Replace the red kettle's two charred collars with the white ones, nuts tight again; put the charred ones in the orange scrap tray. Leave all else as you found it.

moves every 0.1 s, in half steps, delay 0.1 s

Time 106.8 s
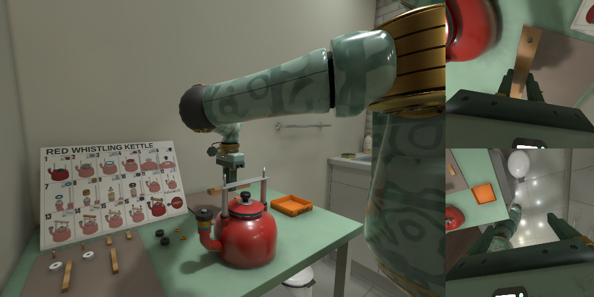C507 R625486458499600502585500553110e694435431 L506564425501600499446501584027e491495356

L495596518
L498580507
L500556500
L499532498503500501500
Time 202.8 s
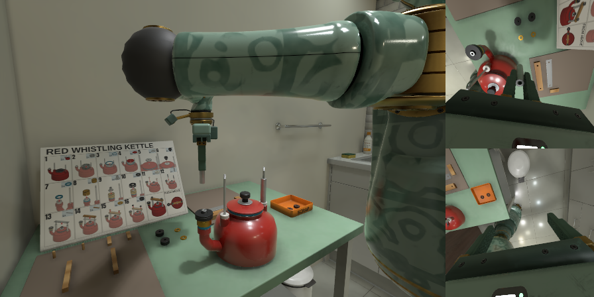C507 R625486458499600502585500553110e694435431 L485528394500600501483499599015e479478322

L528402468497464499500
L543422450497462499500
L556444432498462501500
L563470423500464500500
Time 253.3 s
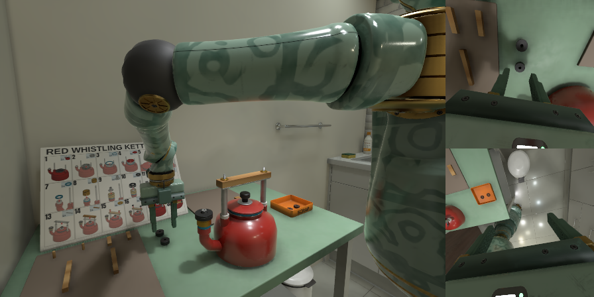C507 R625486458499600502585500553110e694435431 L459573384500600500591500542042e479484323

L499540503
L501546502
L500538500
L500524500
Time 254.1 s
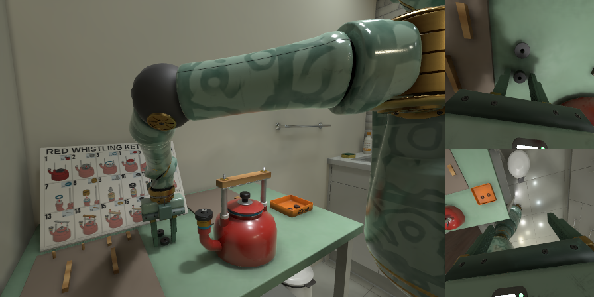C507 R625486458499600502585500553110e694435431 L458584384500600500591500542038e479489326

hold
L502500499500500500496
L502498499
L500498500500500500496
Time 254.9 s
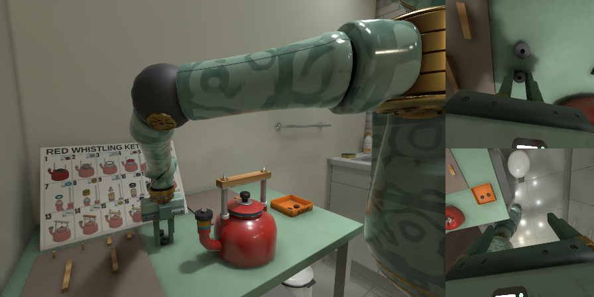C507 R625486458499600502585500553110e694435431 L458584384500600500591500542025e479490326

hold
L500500500500500500496
L500500500
hold
L502496499
L500482500
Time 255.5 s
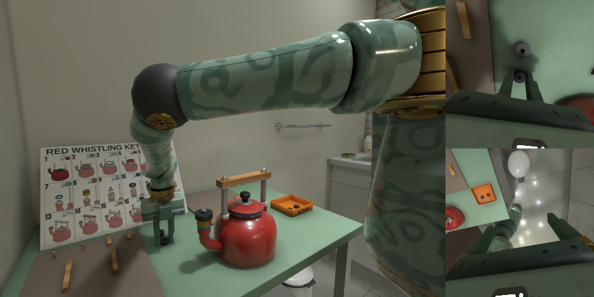C507 R625486458499600502585500553110e694435431 L458584384500600500591500542025e479489326

L502460499500496500500
L510430497500478500500
L523408493498454501500
L536400488498426501500
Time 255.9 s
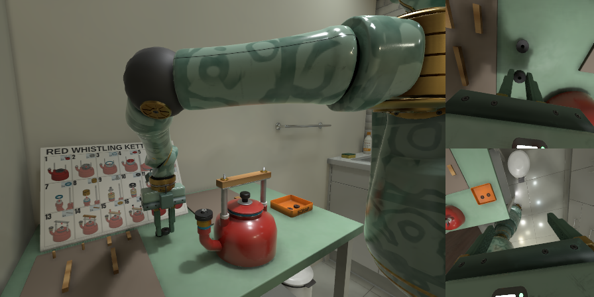C507 R625486458499600502585500553110e694435431 L460571383499600500583500556025e478483321

L546402487497402499500e500454456
L550402486499390498500e502458460
L550402486497388499500
L549404484497390499500
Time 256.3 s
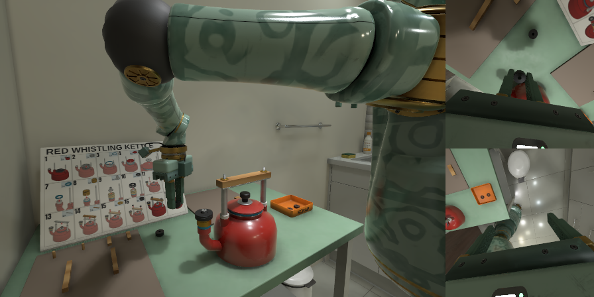C507 R625486458499600502585500553110e694434431 L470550381499600500523500597025e479474311

L550402486497388499500
L552404485499388498500
L554408485499388498500
L560416483497388499500
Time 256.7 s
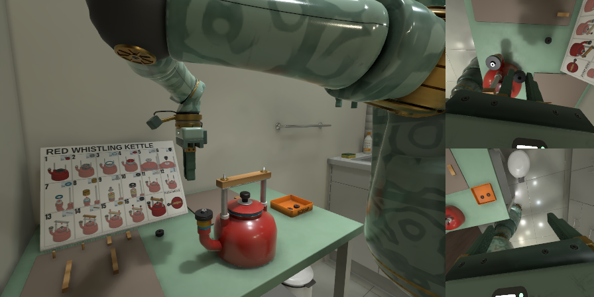C507 R625486458499600502585500553110e694435431 L481530378499600501446499584025e480470305

L569428480497390499500e505480490
L581452478497392499500e503486491
L585476477499398498500
L563504482499428498500
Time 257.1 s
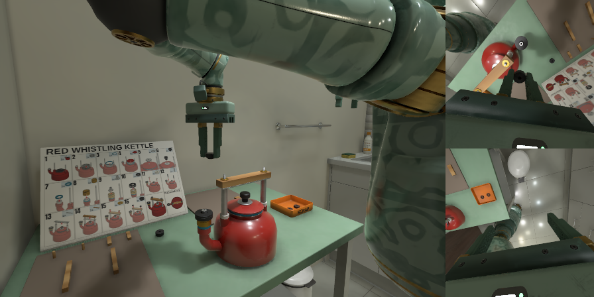C507 R625486458499600502585500553110e694434431 L496520373499600500402499522025e480468302

L536522488499460498500
L515520495
L506508498499494498500
hold
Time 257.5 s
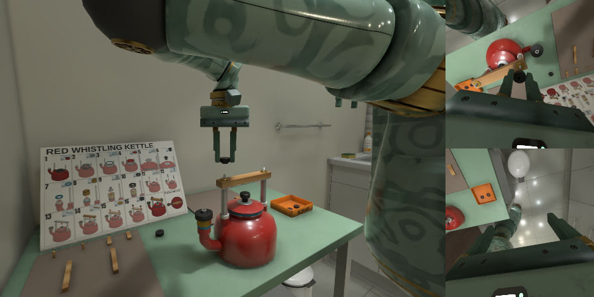C507 R625486458499600502585500553110e694434431 L501523372500600500400500504025e480470302

hold
hold
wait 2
L499510498
L497520497
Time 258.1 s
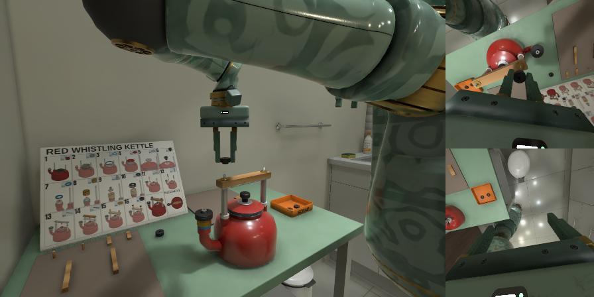C507 R625486458499600502585500553110e694434431 L501524372500600500400500504025e480470302

L497526497
L497528497
L499522498
L500514500
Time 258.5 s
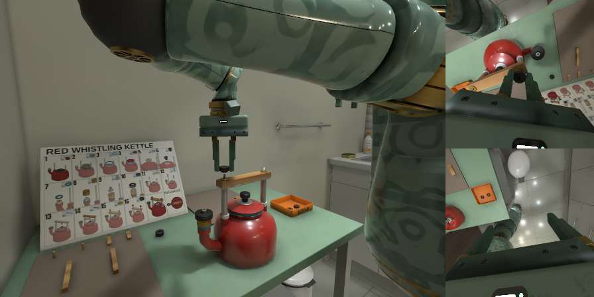C507 R625486458499600502585500553110e694434431 L500529371500600500400500504025e480472302

L500512500
L500512500
L500510500
hold
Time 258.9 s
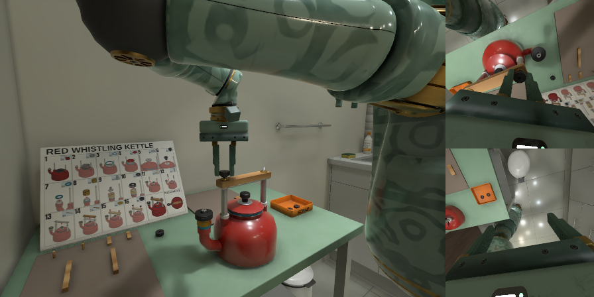C507 R625486458499600502585500553110e694434431 L501531371500600500400500504025e480473302

hold
L500500500502546499505
L500500500502594499500e503492501
L500500500500614500500
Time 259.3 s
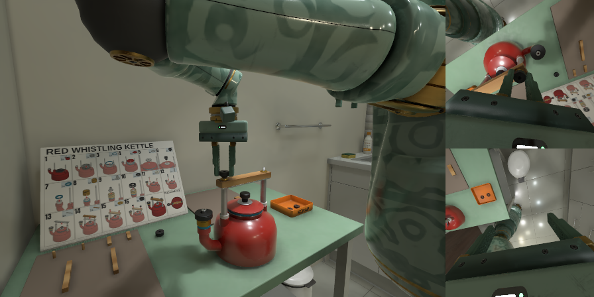C507 R625486458499600502585500553110e694434431 L500531371500600500406500535024e480472302

L500500500500614500500
L500500500502614499500
L502500499502614499500e503490503
L502500499500614500500
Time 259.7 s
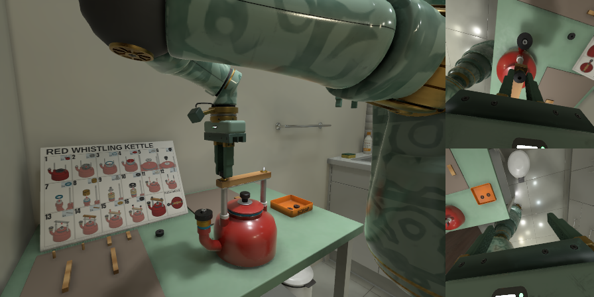C507 R625486458499600502585500553110e694434431 L500531371500600500463500593024e480470302

L502500499500614500500
L502500499500616500500
L501502497502614499500e503492501
L501502497501614497500
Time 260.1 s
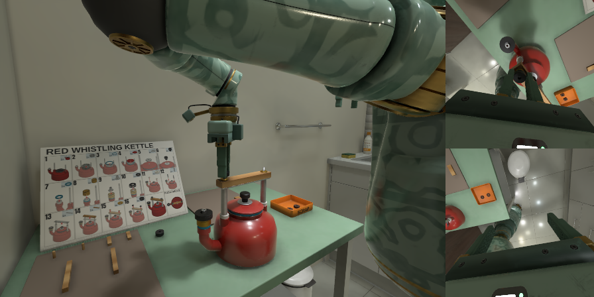C507 R625486458499600502585500553110e694434431 L500531372500600500544500590024e480469302

L501502497500616500500
L501502497500614500500
L501502497500614500500e502490499
L501502496500614500500
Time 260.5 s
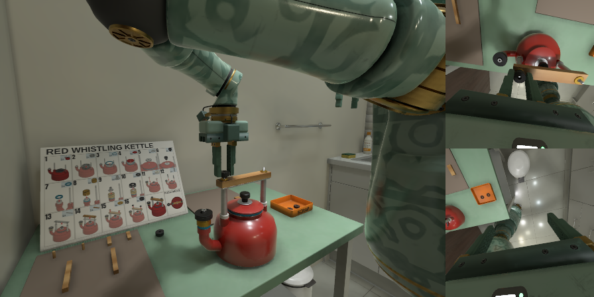C507 R625486458499600502585500553110e694434431 L500531372499600500596501528024e480467302

L501502496499614498500
L501502496499614498500
L501502497500616500500
L499502498500616500500
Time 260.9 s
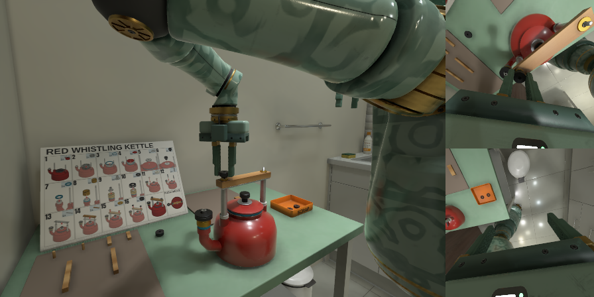C507 R625486458499600502585500553110e694434431 L501531372500600500585501448024e481466302

L499502498500614500500
L499502498500614500500
L499502498500614500500e499504496
L497502499500614500500
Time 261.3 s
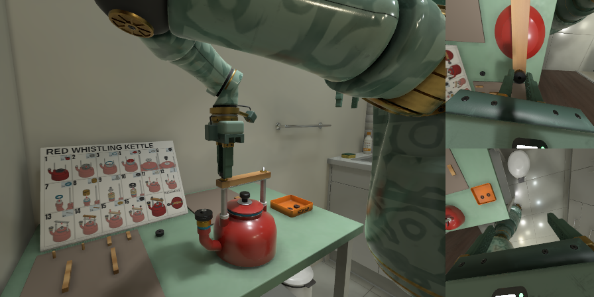C507 R625486458499600502585500553110e694434431 L501531371500600500518500402024e481466302

L497502499500614500500
L497502499500614500500
L498502501499614498500
L498502501499616498500
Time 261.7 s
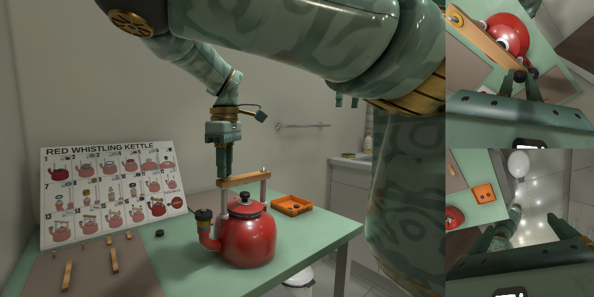C507 R625486458499600502585500553110e694434431 L501531371500600500440500420024e481465302

L498502501502606499500
L498502501502568499500
L500502500502526499500
hold
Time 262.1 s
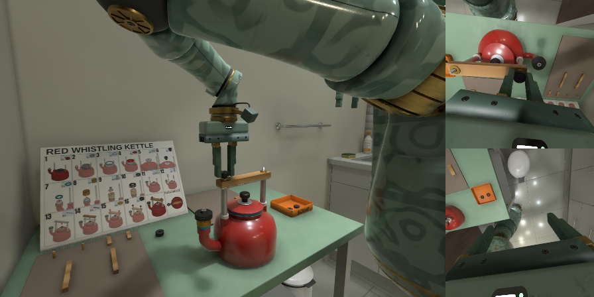C507 R625486458499600502585500553110e694434431 L501531371500600500408500460024e481465302

hold
L500500500500500500500
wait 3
L500500500500452500510
L501502502500406500509
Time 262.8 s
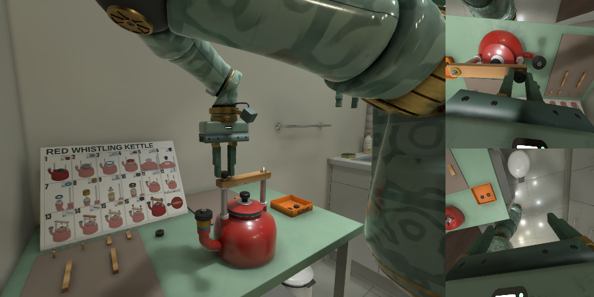C507 R625486458499600502585500553110e694434431 L501531371500600500409500458024e481465302

L501502502500386500500
L500502500500386500500
L500502500500384500500
L500500500500384500500e500502500
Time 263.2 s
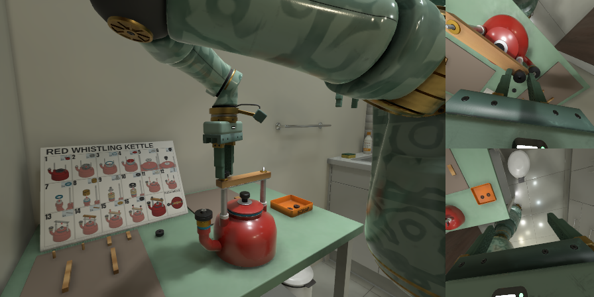C507 R625486458499600502585500553110e694435431 L501532371500600500469500405033e480468302

L499498498500386500500
L499498498500386500500
L500500500500386500500
L500500500498386501500
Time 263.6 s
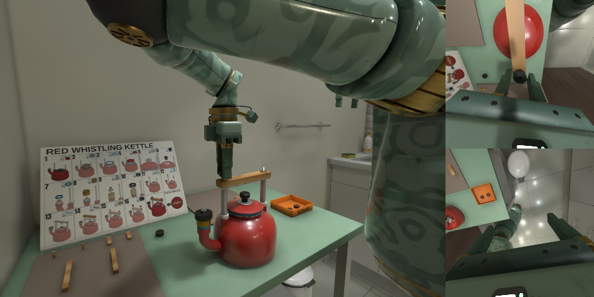C507 R625486458499600502585500553110e694434431 L500532371500600500550500413033e480469302

L500500500498386501500
L502498499500386500500
L502498499501386502500e499504498
L500500500501386502500
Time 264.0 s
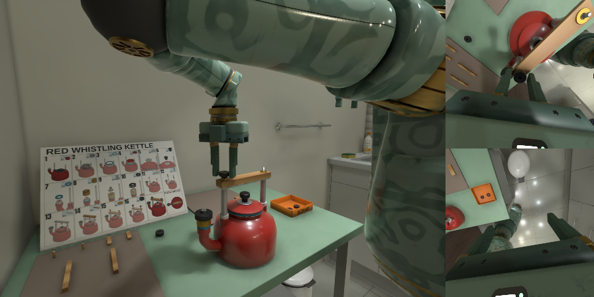C507 R625486458499600502585500553110e694434431 L500532371500600500598500478033e480471302

L500500500500386500500
L499500498500386500500
L499498498498386501500e499500498
L502500499498386501500
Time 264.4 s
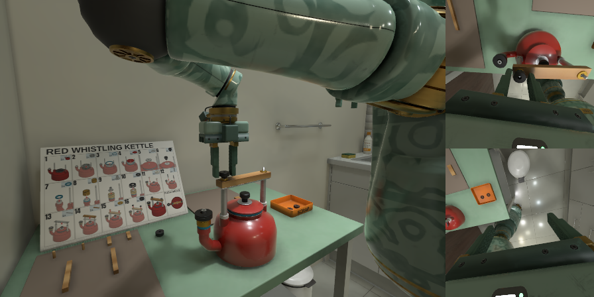C507 R625486458499600502585500553110e694435431 L500532371500600500582500557033e480472302

L503498501500386500500
L500500500500386500500
L499500498500386500500
L499500498498386501500
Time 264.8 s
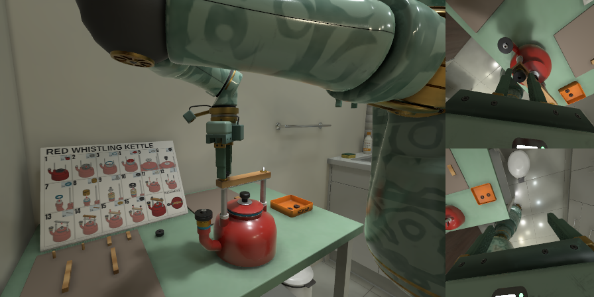C507 R625486458499600502585500553110e694435431 L500532371500600500513500599033e480474302

L502500499498386501500
L502500499498384501496e498504501
L500498500500384500500
L500498500501394502496
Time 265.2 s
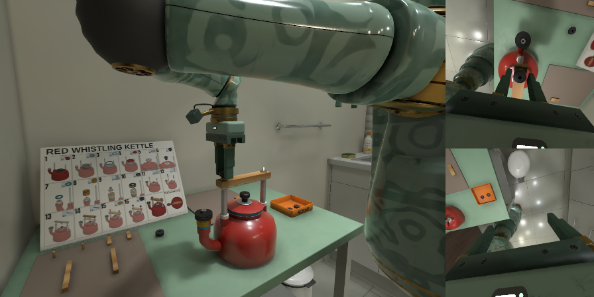C507 R625486458499600502585500553110e694434431 L501532371500600500435501576029e479475302

L500500500500432500500
L500500500500474500496
hold
L500500500500500500496
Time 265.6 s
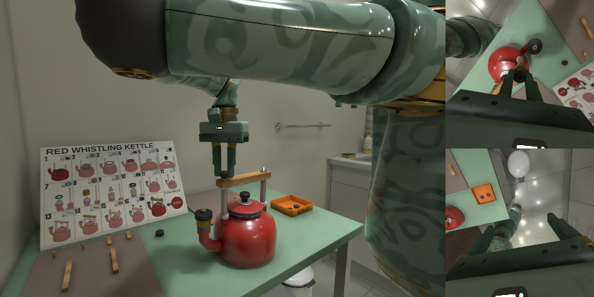C507 R625486458499600502585500553110e694434431 L500532371500600500410500544024e479476302

hold
L500500500500502500496
hold
hold
L500500500500546500500
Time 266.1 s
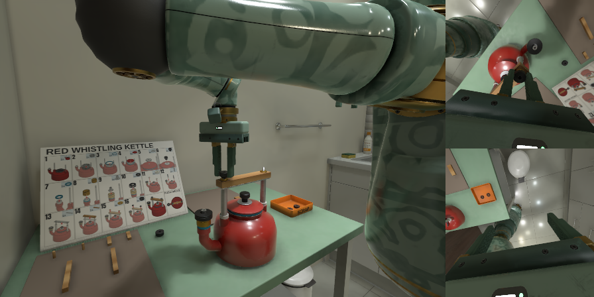C507 R625486458499600502585500553110e694434431 L500532371500600500410500544024e479476302

Re498500501 L500500500500592500500e500488500
L500500500500614500500
L500500500500614500500
L500500500502614499500
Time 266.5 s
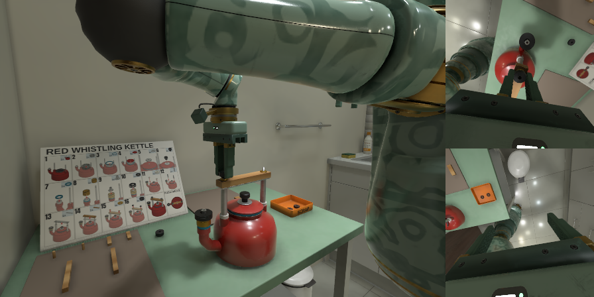C507 R625486458499600502585500553110e694434431 L500532371500600500454500589024e480474302

L500500500502614499500
L500500500500614500500e502490499
L502500499500614500500
L502500499501614497500
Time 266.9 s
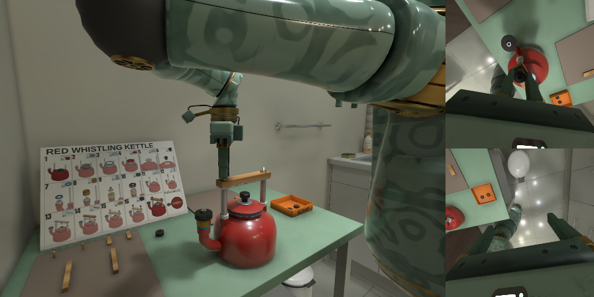C507 R625486458499600502585500553110e694434431 L500532371499600500534501594024e480472302

L500500500501616497500
L500500500501616497500e503492501
L500500500502614499500
L500500500502614499500
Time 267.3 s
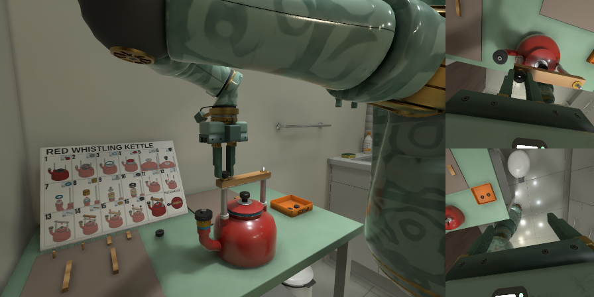C507 R625486458499600502585500553110e694435431 L500532371500600500593500537024e480471302

L500500500501614497500
L500500500500614500500e501486497
L500500500500614500500
L500500500500614500500
